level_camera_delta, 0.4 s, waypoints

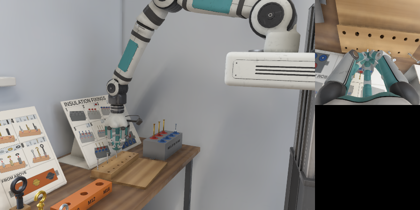R -162 353 1079, 0 100 0, -93 0 -38, 0, tips 0 -8 145, 7 -3 145, 4 6 145, -5 6 145, -8 -2 145. Base. Camera 432, 0 15 99, 100 -3 0

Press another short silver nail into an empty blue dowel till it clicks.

R500493500t500509494i489505492m492489491r507490492l513504491 B500500500
